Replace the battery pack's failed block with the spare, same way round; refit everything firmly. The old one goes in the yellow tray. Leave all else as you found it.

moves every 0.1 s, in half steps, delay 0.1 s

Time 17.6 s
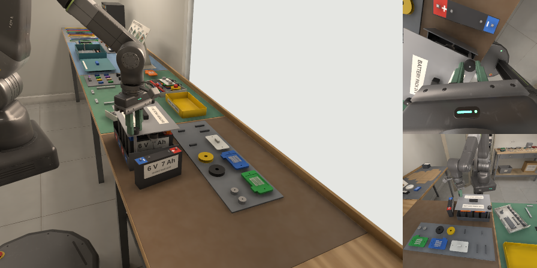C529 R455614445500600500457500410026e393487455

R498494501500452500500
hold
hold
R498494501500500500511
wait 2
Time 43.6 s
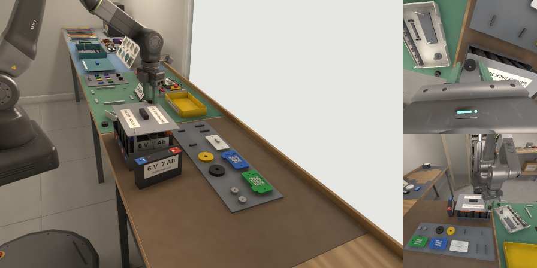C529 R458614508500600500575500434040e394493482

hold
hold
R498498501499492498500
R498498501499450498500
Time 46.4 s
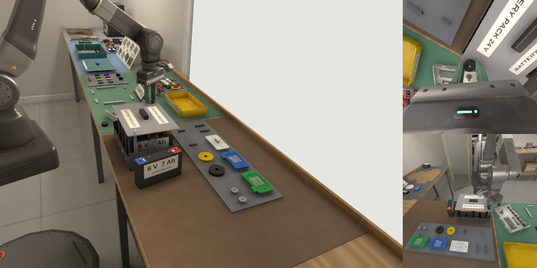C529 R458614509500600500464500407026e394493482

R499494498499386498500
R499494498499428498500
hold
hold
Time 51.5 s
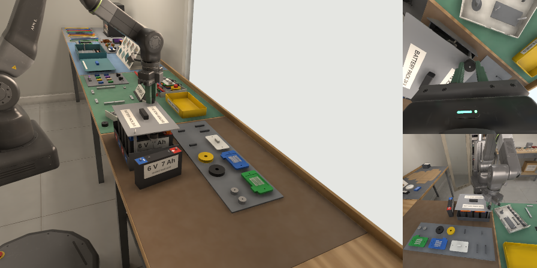C529 R458614508500600500525500597026e394493482

R496494499500378500500
R496494499500378500500
R496494499500378500500
R496494499500378500500
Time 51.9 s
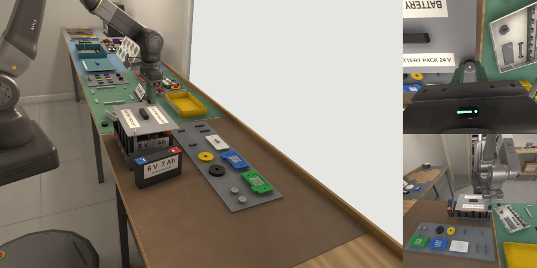C529 R458614508500600500440500580026e394493482

R497494499499378498500
R497494499499378498500
R497494499499378498500
R497494499499378498500
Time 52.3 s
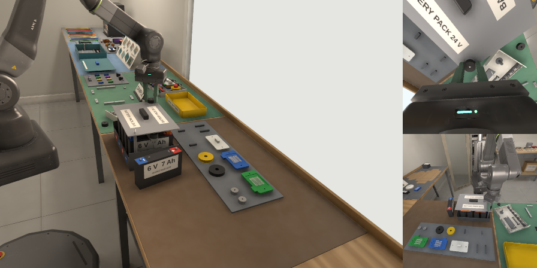C529 R458614508500600500400500503026e394493482

R497494499499378498500
R497494499499378498500
R497494499499380498500
R497494499499380498500
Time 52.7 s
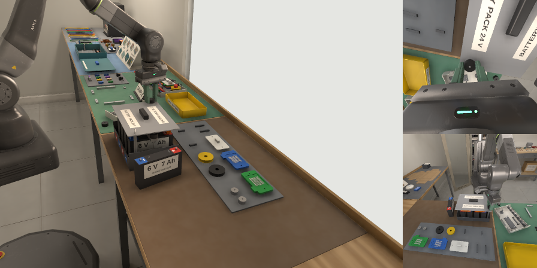C529 R458614508500600500436500423026e394493482

R497494499499378498500
R497494499499378498500
R497494499499404498500
R497494499500452500500
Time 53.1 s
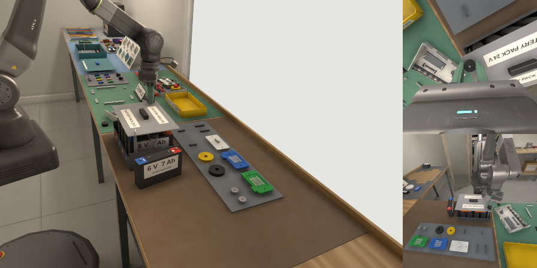C529 R458614508500600500519500402026e394493482

hold
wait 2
R497494499500500500511
hold
hold
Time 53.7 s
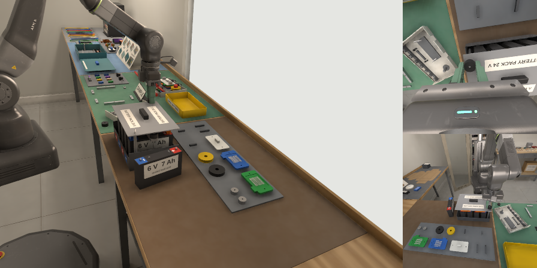C529 R458614508500600500540500408026e394493482

hold
R498500501500528500500
R498500501500574500500
R497498499500608500500
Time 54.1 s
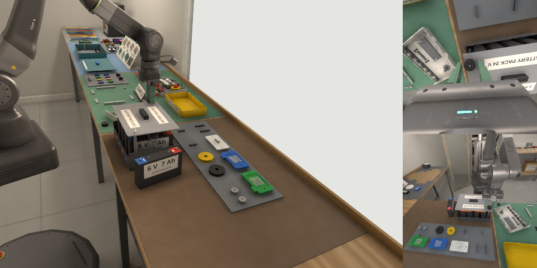C529 R458613508500600500532500405037e394493482

R497498499500620500500
R499500498500622500500
R499500498500622500500
R497500499500622500500
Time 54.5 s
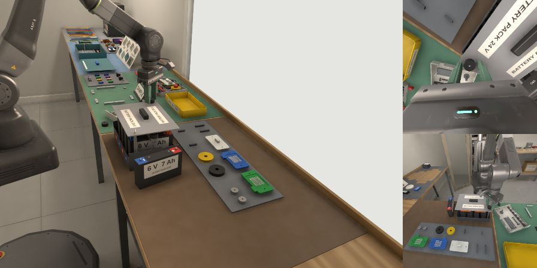C529 R458613508500600500451500413037e394493482

R497498499500622500500
R497498499499620498500
R497498499499620498500
R498500501502622499500
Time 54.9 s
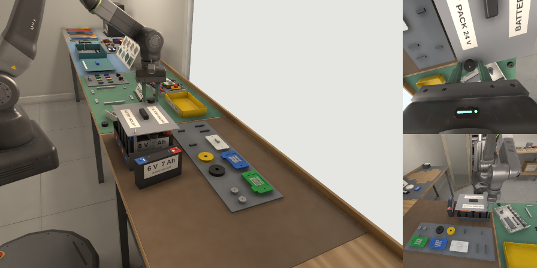C529 R458613508500600500401500484037e394493482

R500500500502622499500
R499500498500622500500
R497498499500622500500
R497498499502622499500
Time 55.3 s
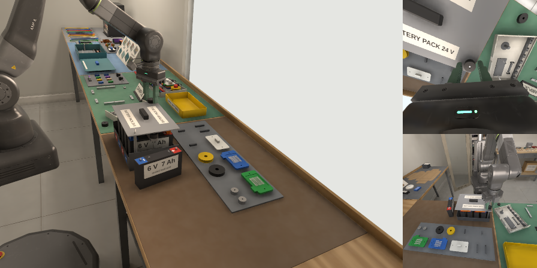C529 R458613508500600500426501567037e394493482

R497498499502622499500
R497500499500620500500
R497500499500620500500
R497500499502622499500
